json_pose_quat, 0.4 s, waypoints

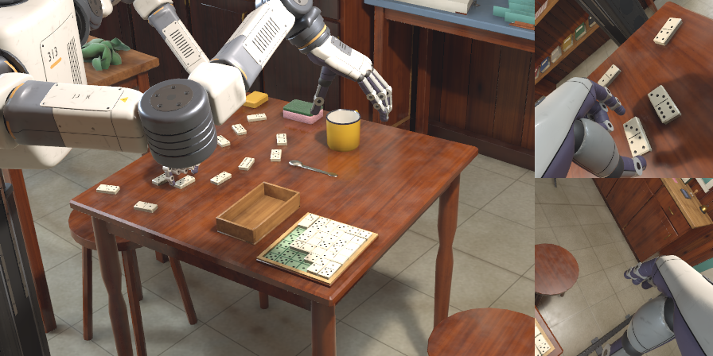R 625 17 375, 0 0 -100, 100 0 0, 96, tips 15 -12 123, 21 106 124, 4 106 125, -13 107 122, -28 104 102. L 213 382 27, -1 -2 -100, 54 84 -2, 39, tips 15 -10 124, 15 -83 126, 7 -44 74, -10 -41 66, -21 -39 59. Base. Camera 687 -1289 983, -14 86 -49, 99 13 -5
{"right": {"position": [0.625, 0.017, 0.375], "rotation": [0.000, 0.707, 0.707, 0.000], "gripper": 0.096, "thumb": [0.015, -0.012, 0.123], "index": [0.021, 0.106, 0.124], "middle": [0.004, 0.106, 0.125], "ring": [-0.013, 0.107, 0.122], "little": [-0.028, 0.104, 0.102]}, "left": {"position": [0.213, 0.382, 0.027], "rotation": [0.002, -0.284, -0.959, 0.009], "gripper": 0.039, "thumb": [0.015, -0.010, 0.124], "index": [0.015, -0.083, 0.126], "middle": [0.007, -0.044, 0.074], "ring": [-0.010, -0.041, 0.066], "little": [-0.021, -0.039, 0.059]}, "base": [0.000, 0.000, 0.000]}

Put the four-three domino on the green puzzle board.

{"left": {"position": [0.213, 0.383, 0.014], "rotation": [0.004, -0.284, -0.959, 0.006], "gripper": 0.030, "thumb": [0.014, -0.015, 0.124], "index": [0.015, -0.077, 0.126], "middle": [0.007, -0.044, 0.073]}}
